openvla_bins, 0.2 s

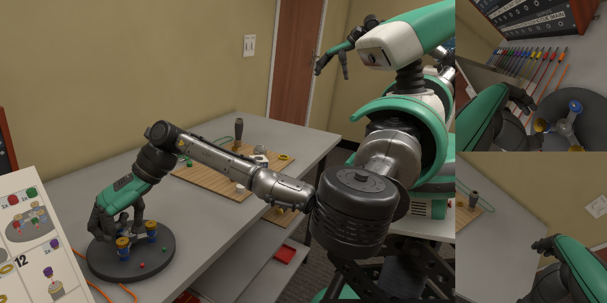R 413 -306 1232, -4 92 40, -82 -26 51, 96, tips 15 -12 123, 21 106 124, 4 106 125, -13 107 122, -28 104 102. L -215 160 623, -5 91 41, 92 -12 38, 36, tips 15 -21 124, 23 -72 125, 6 -72 125, -10 -40 66, -22 -39 60. Base. Camera 496, 4 -92 -40

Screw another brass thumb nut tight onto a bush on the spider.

128 128 128 128 128 128 255 128 128 128 128 128 128 128 128 128 128 128 128 128 128 128 128 129 128 128 128 128 98 128 129 128 128 128 128 128 128 128 128 128 128 128 128 128 128 128 128
